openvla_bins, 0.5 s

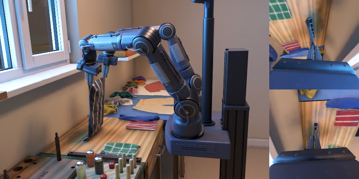R -174 -84 1558, -19 94 28, 97 22 -10, 2. L -227 -37 1354, -8 78 62, -89 -34 31, 2. Base. Camera 1353, -4 -97 -23

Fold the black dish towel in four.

95 105 129 133 115 136 12 95 104 130 122 138 153 12 128 128 128
